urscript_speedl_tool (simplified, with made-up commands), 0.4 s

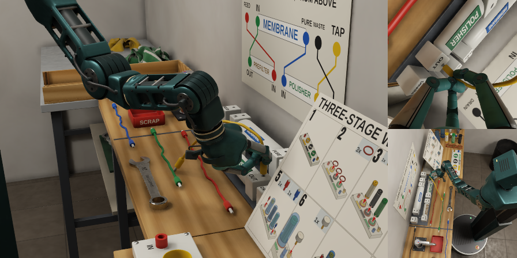R 130 447 1007, 70 53 48, 41 -85 33, 9, tips 0 18 128, 9 5 151, -8 5 151. Base. Camera 538, -1 34 94, 100 3 0

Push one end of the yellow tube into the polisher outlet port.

speedl(in_tool([0.004, -0.033, 0.022, 0.00, 0.00, 0.00]), a=5)
rq_move(255)
set_thumb([0.000, 0.000, 0.003])
set_index([0.000, 0.000, 0.000])
set_middle([0.000, 0.000, 0.000])
set_base([0.000, 0.000, 0.000])
